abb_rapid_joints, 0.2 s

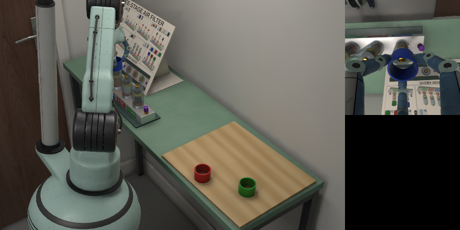R joints -58 36 78 -7 63 4, 301 492 1010, 0 -1 -100, 53 85 -1, 48, tips 0 -32 146, 29 16 146, -27 16 146. Torso joints 283. Base. Camera -465 -1045 1991, 45 67 -59, 83 -56 -1
MoveAbsJ [-58.3,36.1,78.1,-7.4,62.8,3.7], vmax, fine, tool0;
g_MoveTo 48.0;
Set_thumb [0.0,-31.7,146.4];
Set_index [28.9,15.8,146.1];
Set_middle [-27.1,15.6,146.0];
Set_torso [282.6];
Set_base [0.0,0.0,0.0];

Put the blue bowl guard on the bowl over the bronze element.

MoveAbsJ [-57.9,36.0,79.2,-6.8,61.7,3.2], vmax, fine, tool0;
g_MoveTo 33.5;
Set_thumb [0.0,-20.2,142.8];
Set_index [15.9,6.0,141.1];
Set_middle [-15.4,8.4,142.0];
Set_base [-0.1,0.1,0.0];
